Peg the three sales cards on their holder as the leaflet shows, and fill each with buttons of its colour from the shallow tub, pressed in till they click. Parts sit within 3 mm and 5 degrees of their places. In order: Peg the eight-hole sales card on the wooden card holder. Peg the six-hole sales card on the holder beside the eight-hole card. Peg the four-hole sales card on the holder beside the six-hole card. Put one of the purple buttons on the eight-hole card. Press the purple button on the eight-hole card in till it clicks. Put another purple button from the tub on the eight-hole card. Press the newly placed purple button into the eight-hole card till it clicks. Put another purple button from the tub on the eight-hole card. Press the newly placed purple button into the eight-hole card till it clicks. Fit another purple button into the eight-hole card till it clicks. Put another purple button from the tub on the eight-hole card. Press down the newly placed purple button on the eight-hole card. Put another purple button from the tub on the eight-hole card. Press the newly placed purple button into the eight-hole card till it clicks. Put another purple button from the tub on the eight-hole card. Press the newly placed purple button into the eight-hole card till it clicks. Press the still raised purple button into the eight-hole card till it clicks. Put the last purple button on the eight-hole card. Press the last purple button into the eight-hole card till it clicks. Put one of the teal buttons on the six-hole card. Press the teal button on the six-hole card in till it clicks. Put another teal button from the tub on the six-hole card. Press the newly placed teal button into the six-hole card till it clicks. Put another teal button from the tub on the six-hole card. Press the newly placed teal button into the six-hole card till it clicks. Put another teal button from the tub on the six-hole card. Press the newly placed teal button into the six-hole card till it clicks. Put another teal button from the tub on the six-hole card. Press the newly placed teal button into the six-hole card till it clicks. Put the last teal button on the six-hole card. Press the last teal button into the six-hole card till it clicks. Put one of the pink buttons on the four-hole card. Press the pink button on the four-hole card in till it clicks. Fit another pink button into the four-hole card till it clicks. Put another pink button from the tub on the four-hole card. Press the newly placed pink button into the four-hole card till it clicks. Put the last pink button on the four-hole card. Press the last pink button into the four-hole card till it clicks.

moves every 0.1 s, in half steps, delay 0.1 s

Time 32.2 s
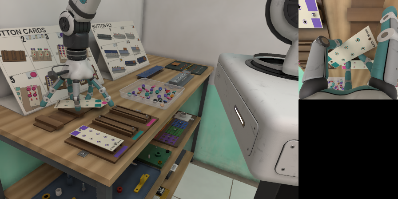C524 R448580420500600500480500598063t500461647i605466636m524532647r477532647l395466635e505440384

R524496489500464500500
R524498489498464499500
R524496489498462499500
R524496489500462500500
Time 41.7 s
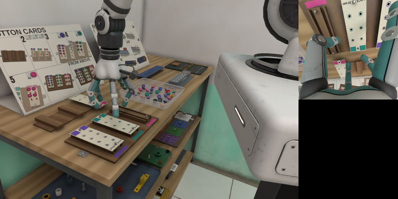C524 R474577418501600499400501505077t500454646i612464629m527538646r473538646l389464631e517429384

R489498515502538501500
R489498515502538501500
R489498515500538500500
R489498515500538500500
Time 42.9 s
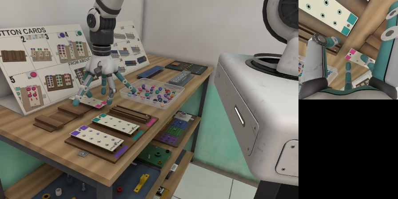C524 R465577429500600500437501578077t500454646i612464629m527538646r473538646l389464631e514435389

R485500516500538500500
R484500518500538500500
R485500521502538501500
R486500519502538501500
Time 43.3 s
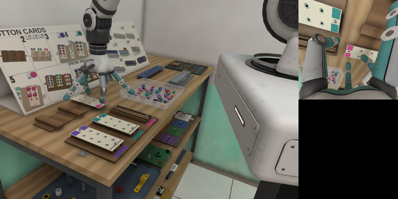C524 R461578433500600499461501592077t500454646i612464629m527538646r473538646l389464631e512437391

R484500518500538500500
R484500518499536502500
R486502519500536500500
R486500519502538501500
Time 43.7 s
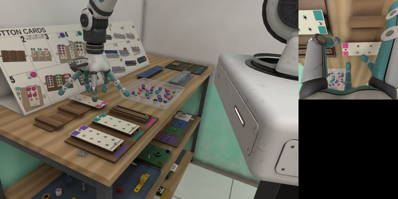C524 R457578438500600499492501600077t500454646i612464629m527538646r473538646l389464631e510441393

R486502519502538501500
R486502519500538500500
R486504519500536500500
R486504519501536503500
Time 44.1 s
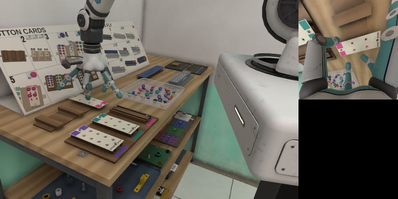C524 R454579442500600500517500599077t500454646i612464629m527538646r473538646l389464631e509444394

R486502517501536503500
R490502513500532500500
R492506512500522500500
R495510511500512500500
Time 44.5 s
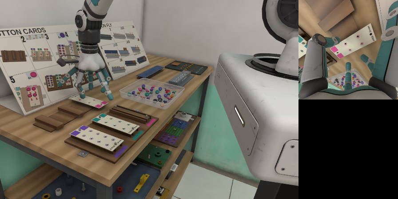C524 R451580446500600500542500591077t500454646i612464629m527538646r473538646l389464631e507448397

R498510508
hold
R502498501502500501500
hold
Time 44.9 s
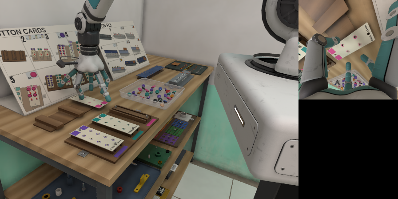C524 R450582447500600500544500590077t500454646i612464629m527538646r473538646l389464631e507450397

hold
R503520499
R503540499
R503540499
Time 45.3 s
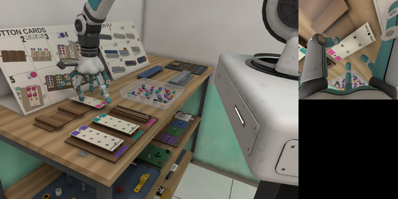C524 R450585447500600500544500590077t500454646i612464629m527538646r473538646l389464631e506451398

R503524499
R503510499
hold
hold
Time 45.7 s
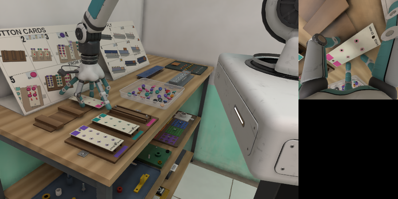C524 R450590447500600500544500590077t500454646i612464629m527538646r473538646l389464631e505455399

Rt500501500m500499500r500499500l499499499
Rt500504500m498496500r502496500
hold
Rt500504500m497497500r502496500l499500499
Rt500504500m497497500r503497500
Rt500504500m497497500r503497500
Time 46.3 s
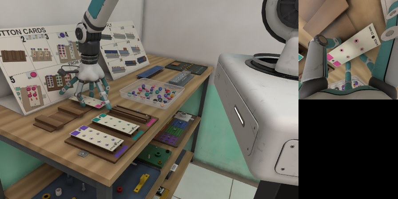C524 R450590447500600500544500590069t500458646i612464629m525534646r475535646l388463630e505455399

Rt500504500m498497500r503497500
Rt500504500m498497500r502497500
R503496499t500501500m500499500r500499500
R503490499t500502500i498500502l500500499
R503482499t500502499i496501503l501500500
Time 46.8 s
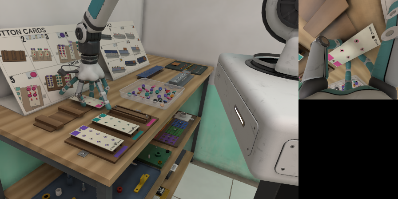C524 R450590447500600500544500590063t500461647i612464629m523532647r477532647l389464631e505455399

R501468498t500503499i495501504m499498499r501498499l501500501
R501460498i495502504
R503470499
hold
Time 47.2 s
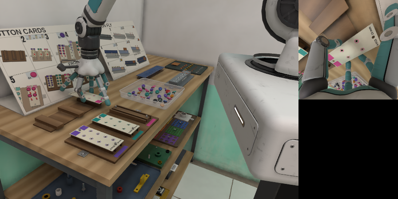C524 R450584447500600501544500590063t500461647i608465633m523532646r477532646l392465634e506451398

hold
hold
R506494494500494500500
R512490489499486502500
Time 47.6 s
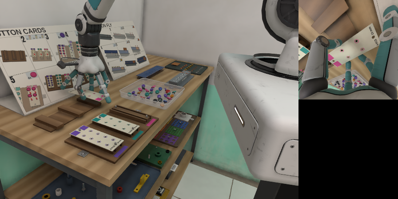C524 R451583447500600500543500590063t500461647i606466634m523532646r477532646l391464633e507450397

R517490486499474502500
R519494487500466500500
R521496488500462500500
R520496489500462500500
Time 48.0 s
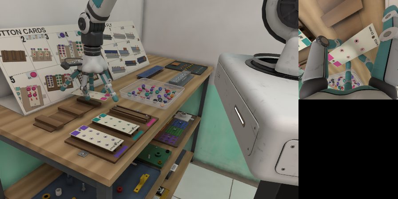C524 R454582444500600500524500597063t500461647i606466634m523532646r477532646l391464632e508447396

R521496488500464500500
R521496488500464500500
R521496488500462500500
R523496488500462500500
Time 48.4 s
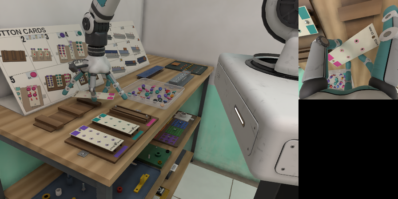C524 R458581442499600500497500600063t500461647i606466634m523532646r477532646l391464632e510444396

R523496488500462500500
R523496488500464500500
R523498488501464498500
R523498488501462498500
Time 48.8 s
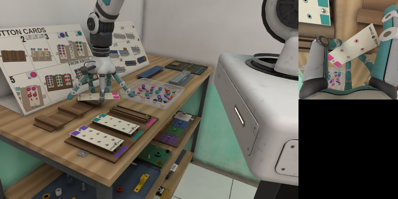C524 R462581440499600500469500595063t500461647i606466634m523532646r477532646l391464632e512441395

R523498488500462500500
R522496490500464500500
R522498490500464500500
R521498492500462500500
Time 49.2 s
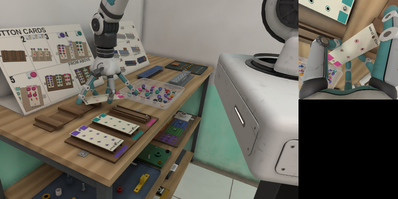C524 R467581437500600500444500583063t500461647i606466634m523532646r477532646l391464632e514439394

R522498490500462500500
R519496491500464500500
R522498490498464499500
R521498492500462500500
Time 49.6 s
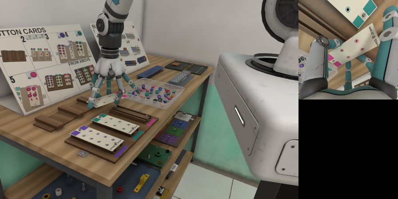C524 R471580436500600500423500564063t500461647i606466634m523532646r477532646l391464632e516437393

R519498491500462500500
R519498493500462500500
R519498491500464500500
R519498491500464500500
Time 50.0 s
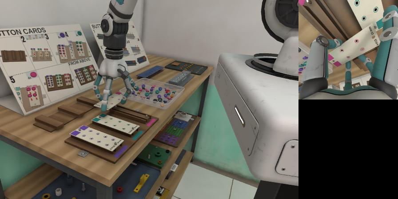C524 R475581434500600499408500540063t500461647i606466634m523532646r477532646l391464632e517435393

R519498493500462500500
R519500493500462500500
R516498495500464500500
R517498493500464500500
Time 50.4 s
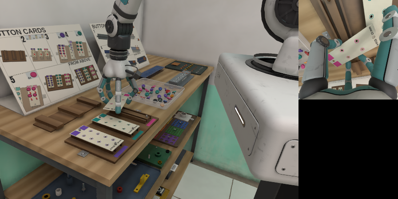C524 R479581433500600499401500513063t500461647i606466634m523532646r477532646l391464632e519434393

R517498493500462500500
R515500492500462500500
R514500494500462500500
R514500494500464500500
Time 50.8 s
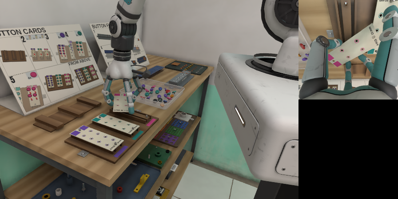C524 R482581432500600499401500485063t500461647i606466634m523532646r477532646l391464632e520433392

R514498494500464500500
R513498493500462500500
R513500493500462500500
R513500493500464500500
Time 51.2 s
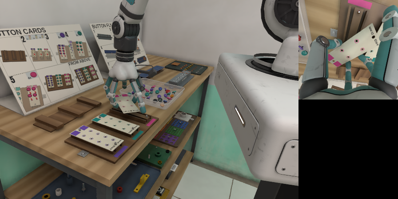C524 R484581431501600499409500458063t500461647i606466634m523532646r477532646l391464632e521432392

R511500493500464500500
R511500493500462500500
R511500493500462500500
R508500494500464500500
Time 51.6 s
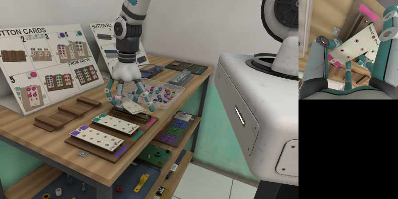C524 R486581429501600499424500435063t500461647i606466634m523532646r477532646l391464632e522431392

R508502494500464500500
R508502494500464500500
R506502494500468500500
R506500494500472500500
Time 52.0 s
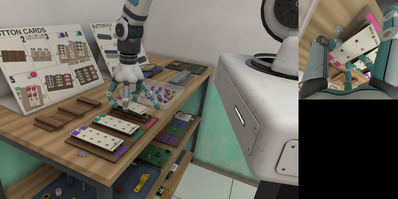C524 R487582428501600500444500417063t500461647i606466634m523532646r477532646l391464632e522431392

R506502494500480500500
R508504494500490500500
R506504495500496500500
hold
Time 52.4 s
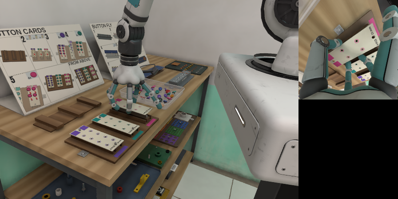C524 R488583427501600500455500411063t500461647i606466634m523532646r477532646l391464632e522431392

Ri499500501m500498500r500498500l501501501
hold
R503500499
R503506499
R503514499
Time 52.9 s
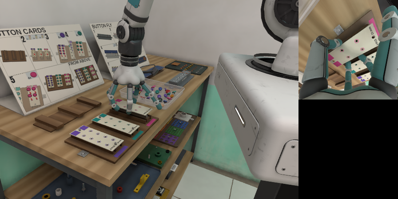C524 R488583427501600500455500411063t500461647i606466635m523532646r477532646l392465634e521432392

R501514498
R503510499
hold
R504502501
